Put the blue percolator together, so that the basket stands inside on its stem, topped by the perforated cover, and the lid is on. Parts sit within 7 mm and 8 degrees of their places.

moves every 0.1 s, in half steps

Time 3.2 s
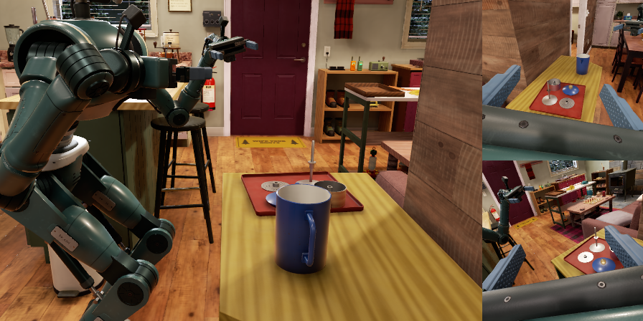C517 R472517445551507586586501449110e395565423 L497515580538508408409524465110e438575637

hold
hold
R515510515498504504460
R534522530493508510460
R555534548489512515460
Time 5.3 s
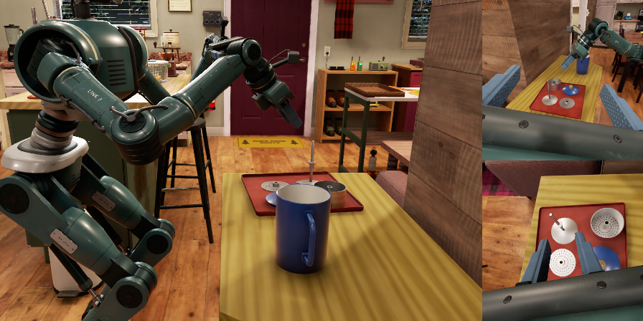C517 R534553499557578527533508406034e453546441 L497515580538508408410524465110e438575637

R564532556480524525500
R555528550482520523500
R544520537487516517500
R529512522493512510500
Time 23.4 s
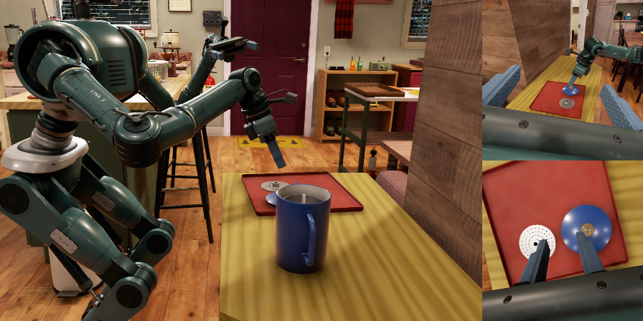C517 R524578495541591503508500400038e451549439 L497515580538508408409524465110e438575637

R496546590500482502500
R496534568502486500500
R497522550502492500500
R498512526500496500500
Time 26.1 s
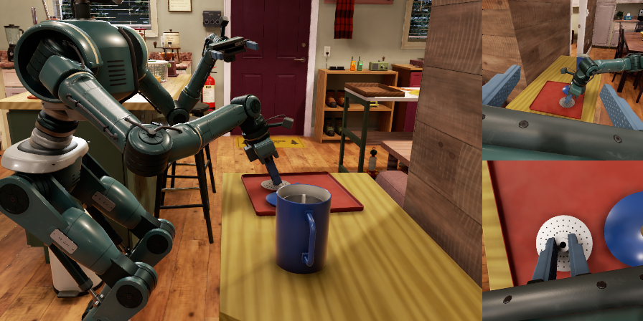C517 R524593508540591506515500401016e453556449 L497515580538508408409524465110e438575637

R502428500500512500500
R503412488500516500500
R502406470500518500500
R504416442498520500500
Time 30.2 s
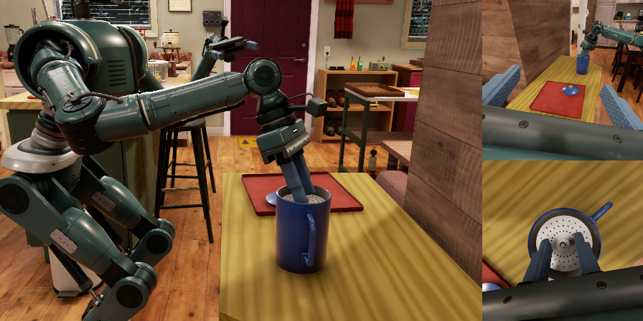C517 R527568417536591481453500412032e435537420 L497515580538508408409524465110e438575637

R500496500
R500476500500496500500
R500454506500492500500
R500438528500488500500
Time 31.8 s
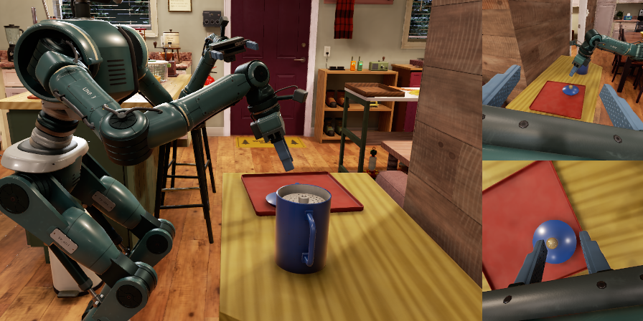C517 R527574476541591498492501400046e447547435 L497515580538508408409524465110e438575637

R499542542500490500500
R499522520
hold
hold
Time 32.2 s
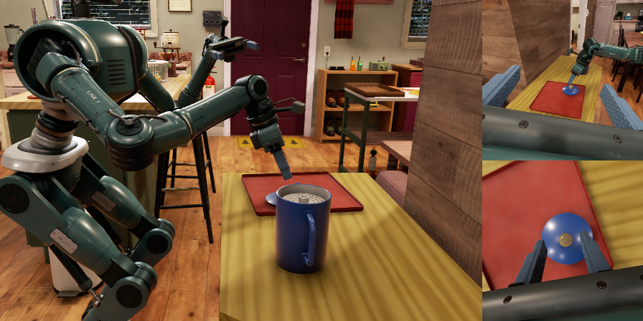C517 R527580482541591499497501400046e448550437 L497515580538508408410524465110e438575637

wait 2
R502516498
R504532498498500500500
R504544498
R502542500
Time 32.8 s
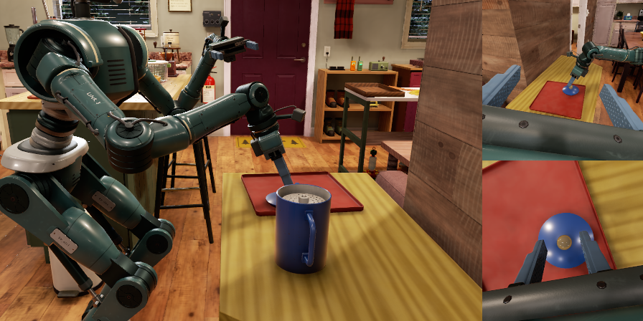C517 R528585482541591499497500400046e447551437 L497515580538508408409524465110e438575637

R500534500
R500524502
R500514500
hold
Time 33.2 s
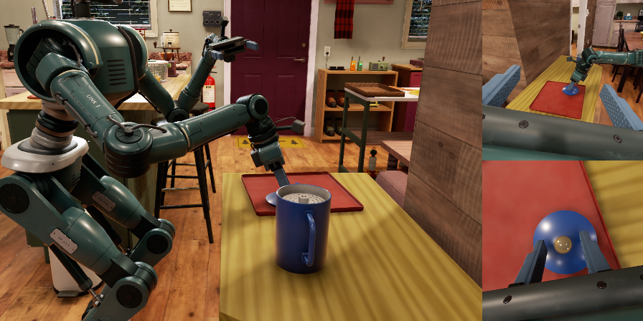C517 R528590482541591498497500400046e446553438 L497515580538508408409524465110e438575637

hold
hold
R500498500500500500460
R500498500500500500460
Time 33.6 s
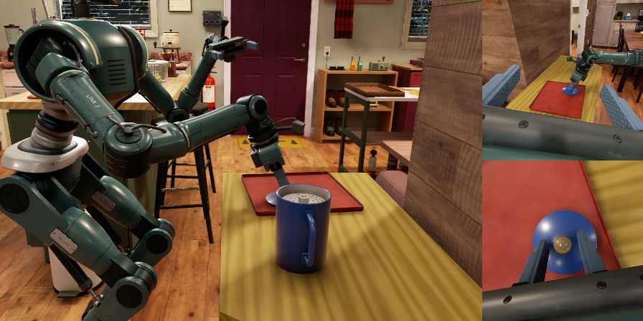C517 R528591481541591498497500400035e446553438 L497515580538508408409524465110e438575637

R500500500500500500460
hold
hold
hold
R500490500500502500500
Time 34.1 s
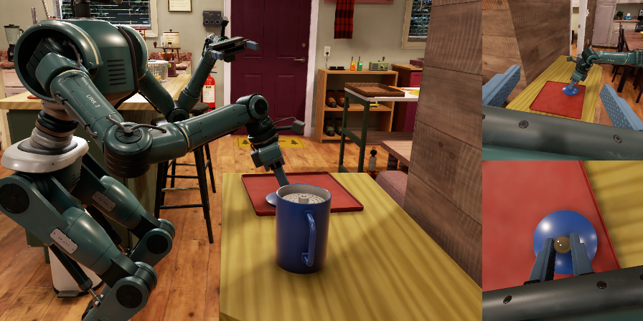C517 R528591481541591498497500400021e446553438 L497515580538508408409524465110e438575637

R500474500500504500500
R502448500500508500500
R502424500500512500500
R500406498500514500500
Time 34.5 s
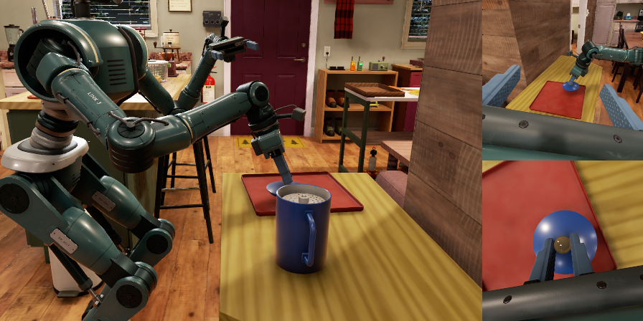C517 R528581481541591496491500400021e449550438 L497515580538508408409524465110e438575637

R500394494500516500500
R501396478500516500500
R501406454500516500500
R501428426498518500500
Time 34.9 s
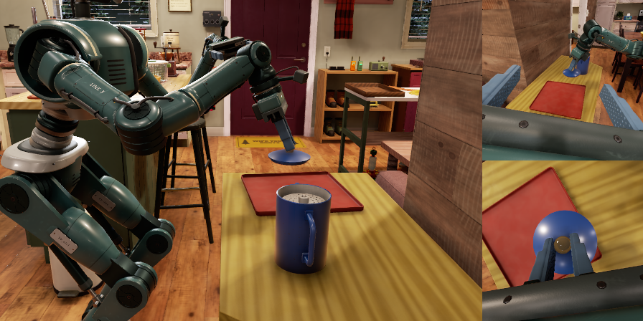C517 R528560477540591492480500402021e453541438 L497515580538508408409524465110e438575637

R500450406500518500500
R499468394500518500500
R497478390500516500500
R497484390498516500500
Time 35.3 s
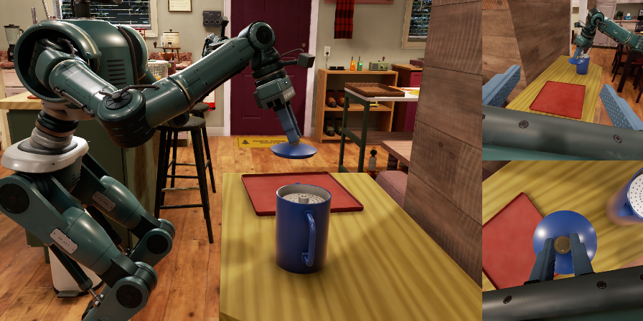C517 R528552456539591487468500405021e448536430 L497515580538508408409524465110e438575637

R493492389498516500500
R489500389500516500500
R485508395500516500500
R486510413498514500500
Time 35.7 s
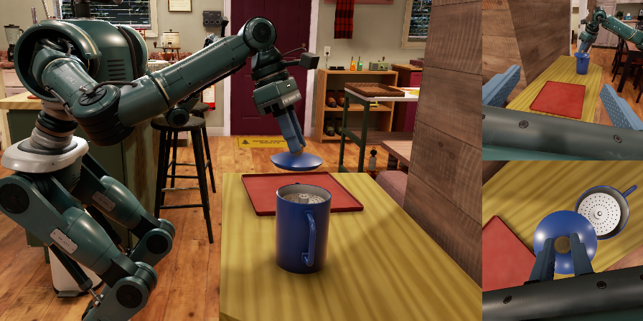C517 R526551436537591483459500409021e440534423 L497515580538508408409524465110e438575637

R488508435498510500500
R495504462500506500500
R497502484
R500500498
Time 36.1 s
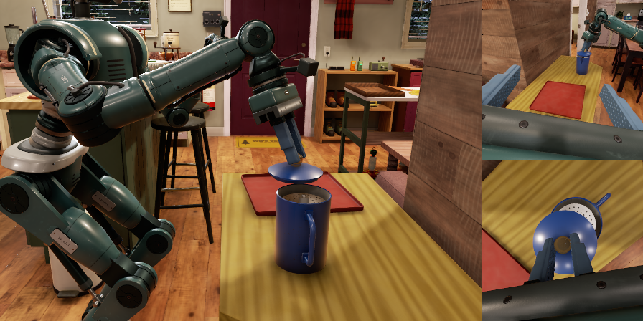C517 R524553424536591481453500412021e437533421 L497515580538508408409524465110e438575637

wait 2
R500500500
R500500498
R505500486
R510500473
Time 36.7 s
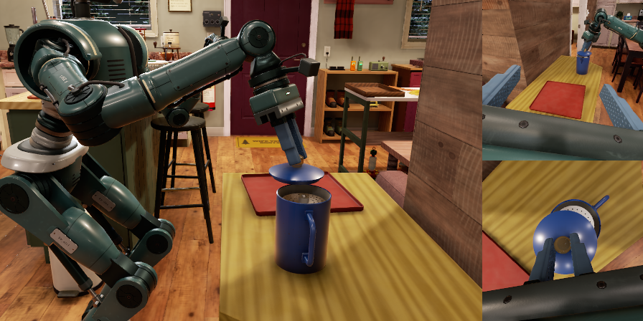C517 R524553422536591481453500412021e437533421 L497515580538508408409524465110e438575637

R514502467
R514508467500500498500
R510516477
R505520486
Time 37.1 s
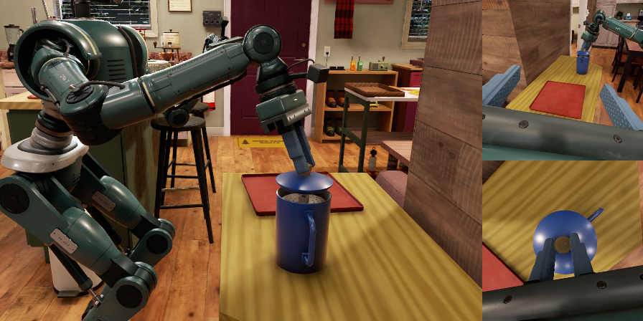C517 R527556417536591481453500412021e437533421 L497515580538508408409524465110e438575637

R502520496
R500518498
R498518500
R500518500
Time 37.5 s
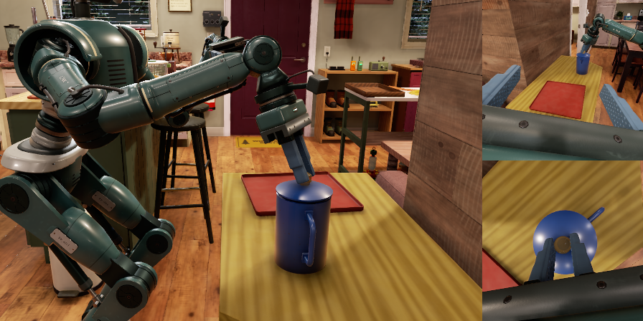C517 R527559416536591481453500412021e436534421 L497515580538508408409524465110e438575637

R500518502
R500520500
hold
R500514500
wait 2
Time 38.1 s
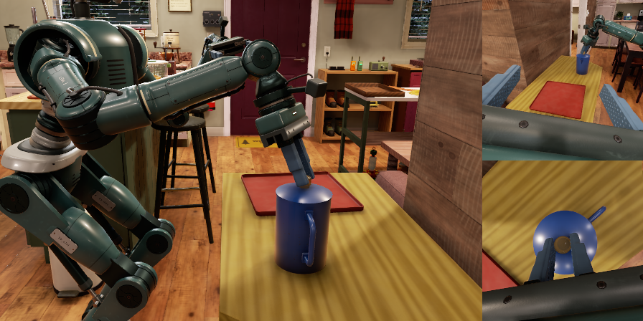C517 R527560416537591481453500412021e436535420 L497515580538508408410524465110e438575637

R500510500502500502525
R500506500
R502496500
R500488502
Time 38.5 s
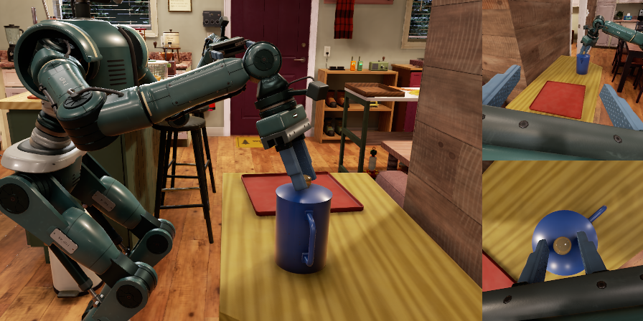C517 R527561416536591481453501412044e436535421 L497515580538508408409524465110e438575637

R500478500
R500460500
R492434505
R479420511500500500540
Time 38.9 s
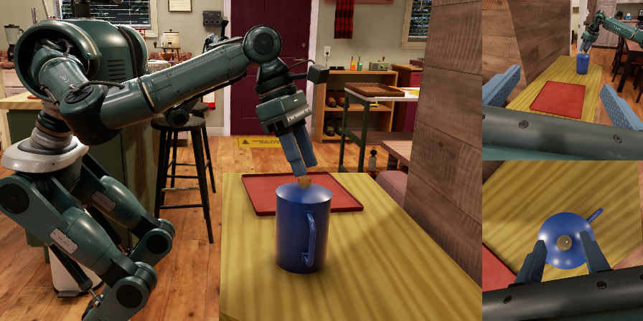C517 R526553417536591482453501412046e437532421 L497515580538508408409524465110e438575637

R463418518500500500540
R452428523500500502540e491486491
R457448521500500502540
R469466516500500500540
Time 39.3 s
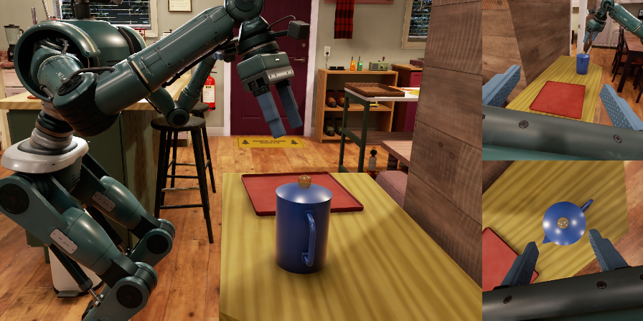C517 R518538421536591481453500412075e436529419 L497515580538508408409524465110e438575637

R483482509500500500535
hold
hold
hold
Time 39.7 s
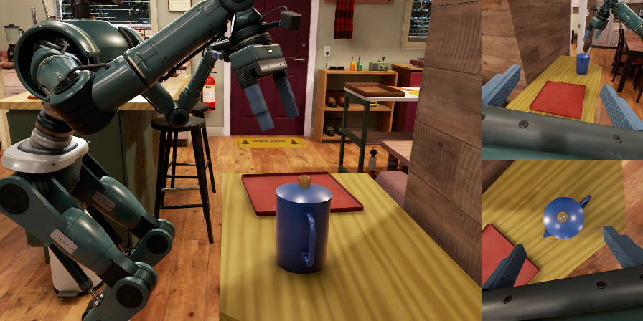C517 R516536422536591481453501412110e435528419 L497515580538508408409524465110e438575637

hold
hold
hold
hold
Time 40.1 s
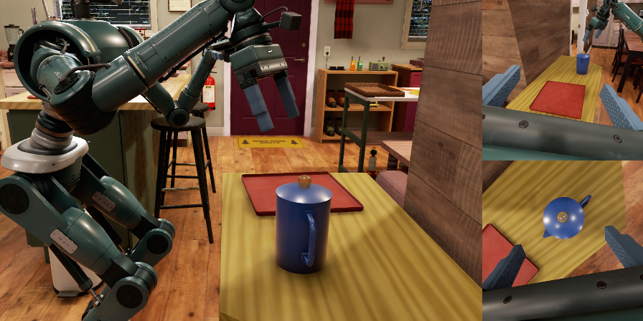C517 R516536422536591481453500412110e435528419 L497515580538508408409524465110e438575637

hold
hold
hold
hold
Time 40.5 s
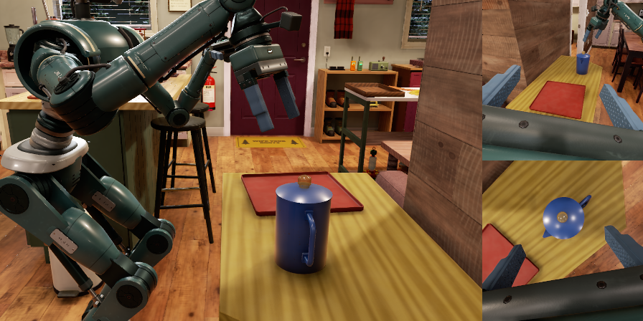C517 R516536422536591481453500412110e435528419 L497515580538508408409524465110e438575637

done
